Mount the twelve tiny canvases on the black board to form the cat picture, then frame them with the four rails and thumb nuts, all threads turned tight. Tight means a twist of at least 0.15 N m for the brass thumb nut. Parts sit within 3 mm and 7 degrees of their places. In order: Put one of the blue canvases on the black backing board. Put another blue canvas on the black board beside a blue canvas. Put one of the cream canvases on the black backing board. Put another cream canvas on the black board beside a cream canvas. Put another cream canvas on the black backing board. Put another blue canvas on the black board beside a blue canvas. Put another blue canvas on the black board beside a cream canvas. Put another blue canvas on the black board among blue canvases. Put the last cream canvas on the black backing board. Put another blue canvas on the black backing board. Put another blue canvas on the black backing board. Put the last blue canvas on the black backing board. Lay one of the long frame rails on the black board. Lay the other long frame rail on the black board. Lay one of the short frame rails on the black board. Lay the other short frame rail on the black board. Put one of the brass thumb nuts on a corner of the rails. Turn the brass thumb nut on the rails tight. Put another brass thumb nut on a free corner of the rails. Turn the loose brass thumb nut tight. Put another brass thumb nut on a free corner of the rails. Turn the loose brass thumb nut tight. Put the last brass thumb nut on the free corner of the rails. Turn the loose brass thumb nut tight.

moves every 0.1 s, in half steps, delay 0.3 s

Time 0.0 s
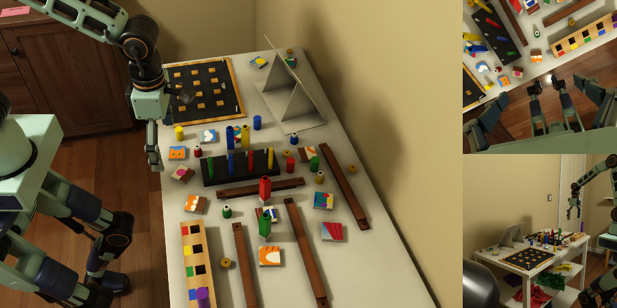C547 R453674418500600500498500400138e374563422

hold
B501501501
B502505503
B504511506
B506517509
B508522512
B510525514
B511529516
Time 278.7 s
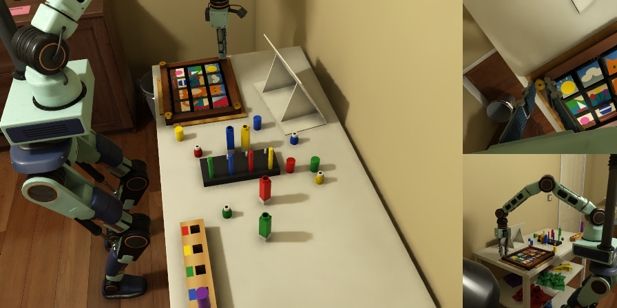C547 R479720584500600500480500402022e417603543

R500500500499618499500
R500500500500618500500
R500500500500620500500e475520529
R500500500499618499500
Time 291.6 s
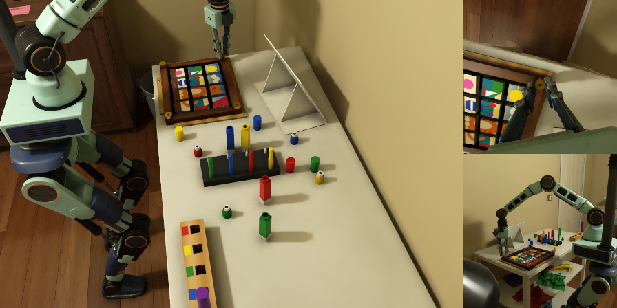C547 R479720584500600501583500556022e431603527

R501500499499614499500
R500500497499612499500
R500500497499610499500
R499500499499612499500
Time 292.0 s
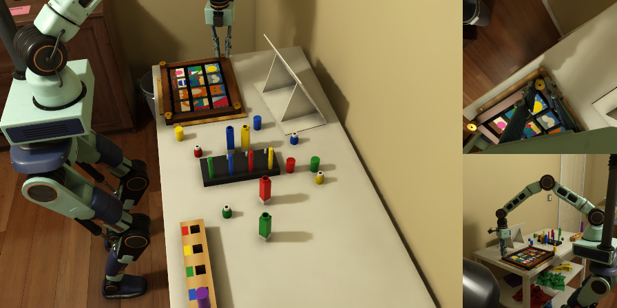C547 R479720584500600500597500475022e426602533

R500500500499612499500
R500500500499610499500
R500500500499612499500
R500500500499612499500
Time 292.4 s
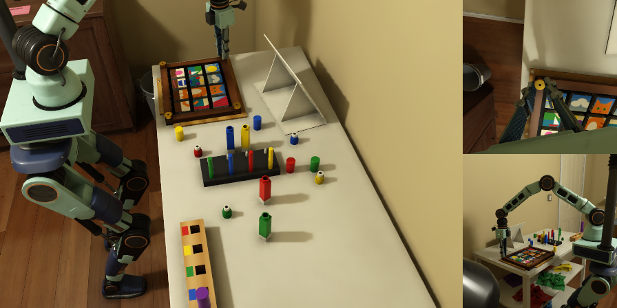C547 R479720584500600500545500411022e421602538

R500500500497612500500
R500500500497612500500
R500500500499612499500
R500500500499612499500
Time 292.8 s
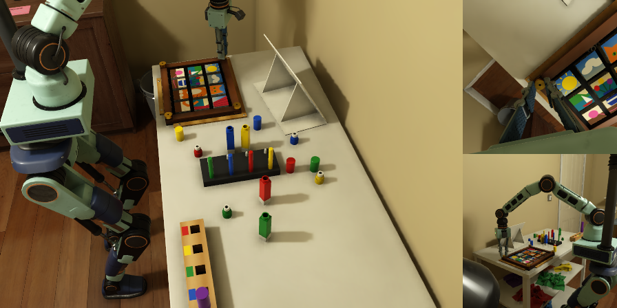C547 R479720584500600500464500407022e417603543

R500500500500610500500
R500500500500594500500
R500500500499574499500
R500500500500474500500
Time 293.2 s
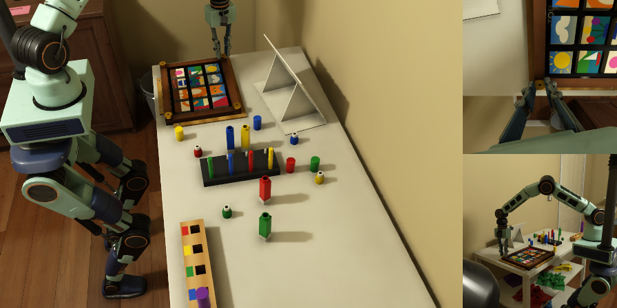C547 R479720584500600500406500465022e412605548

hold
hold
hold
hold
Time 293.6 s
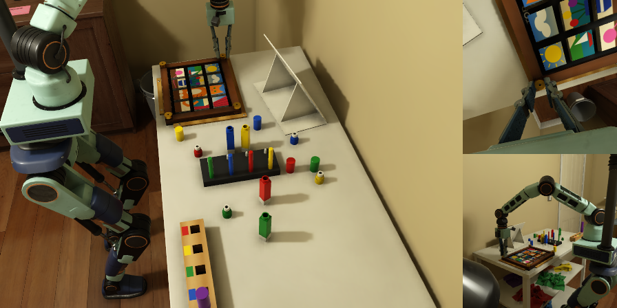C547 R479720584500600500402500481022e411607550

R500500500500496500510
hold
R500500500500498500500
hold
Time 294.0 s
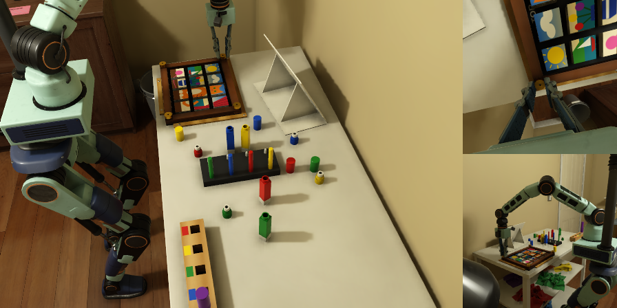C547 R479720584499600500402499479022e411606550

hold
hold
R500480500
R497460497500498500540
R489442483500486500540
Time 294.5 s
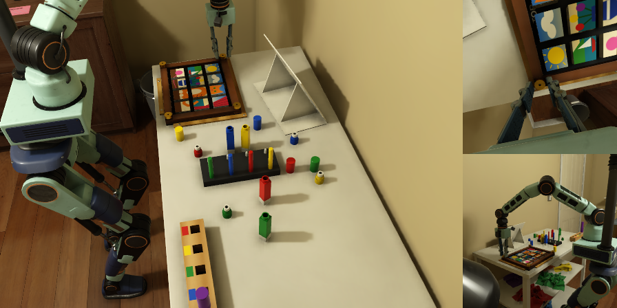C547 R479720584499600500402500478032e411606549

R478432465500472500540
R467418451500458500540
R459410439499448501540
R457408434499444501540
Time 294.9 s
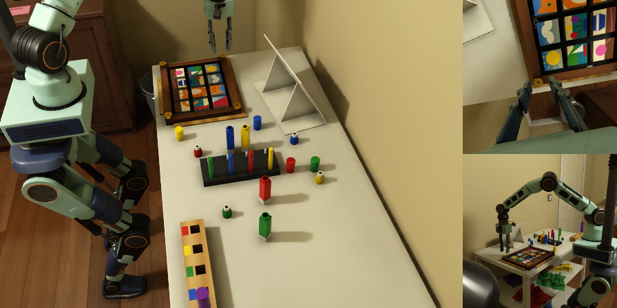C547 R477711581500600500404500471047e409601547

R455410432499442501540
R458420435499446501540
R462434442499452501528
R470452454499462501500
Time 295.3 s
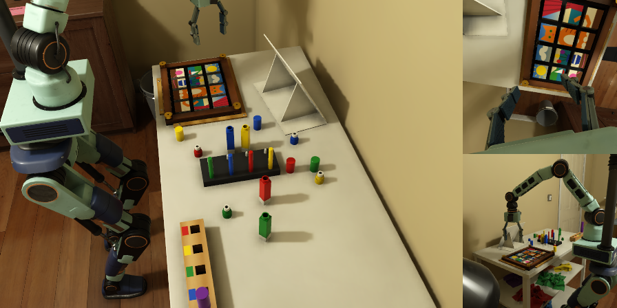C547 R469691568500600501423501437103e401583534

R480472467499474501500
R491488484499486501500
hold
hold
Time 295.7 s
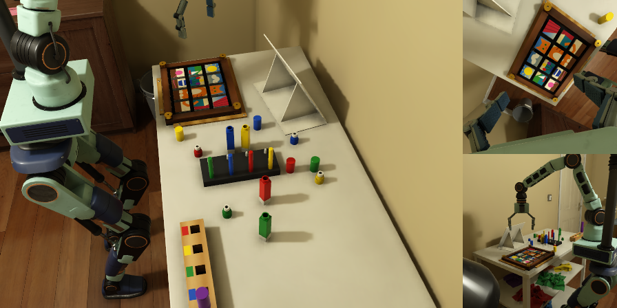C547 R461678556501600501447501415138e392571518

R500502500499500501500
B499500500
B490500500
B476500500
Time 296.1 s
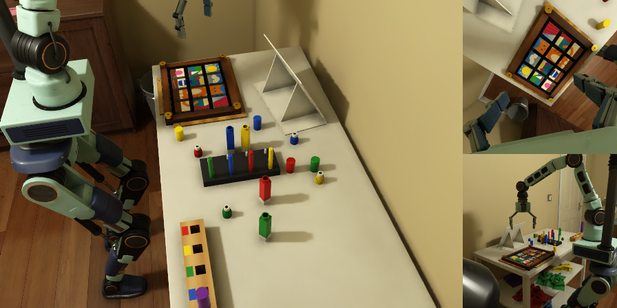C547 R461677555500600500451500413138e391570516

B463500500
B460500499
B469500499
B486500500
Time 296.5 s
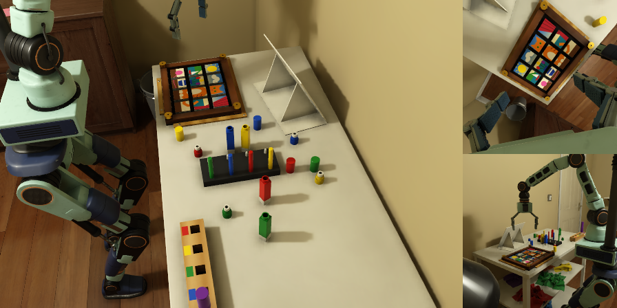C547 R454677554499600500451500413138e387570516

hold
hold
hold
hold
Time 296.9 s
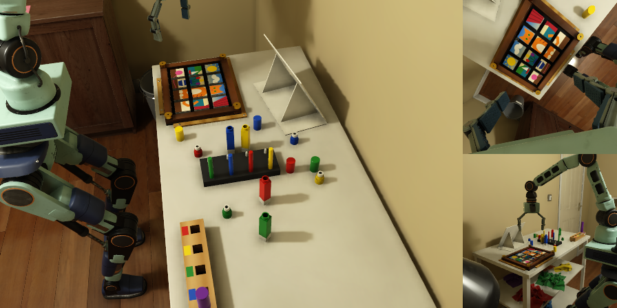C547 R443677552500600500451500413138e374570513

hold
hold
hold
hold
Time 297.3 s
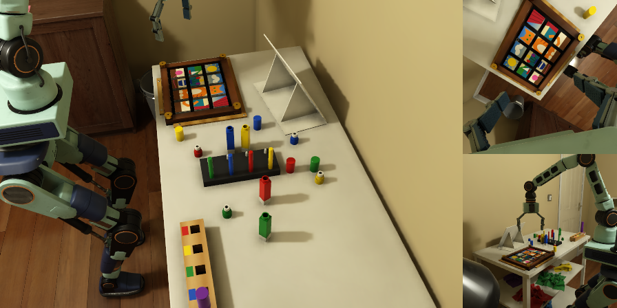C547 R444677552500600500451500413138e374570513

hold
hold
hold
hold
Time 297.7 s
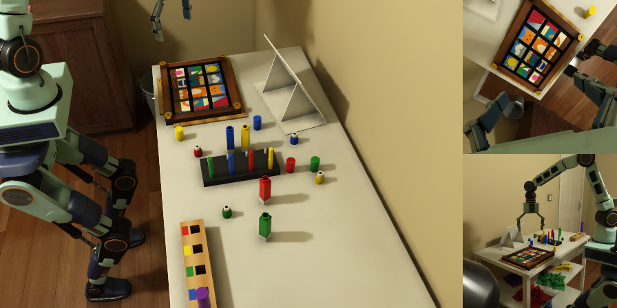C547 R444677552500600500451500413138e374570513

hold
hold
hold
hold
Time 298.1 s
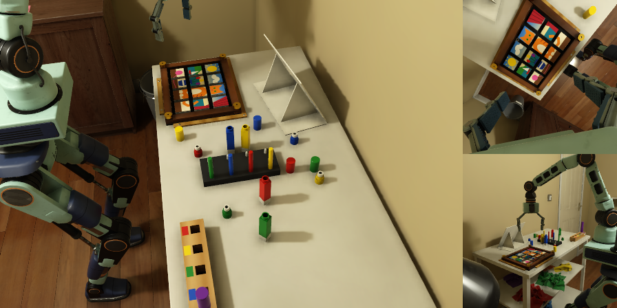C547 R444677552500600500451500413138e374570513

done
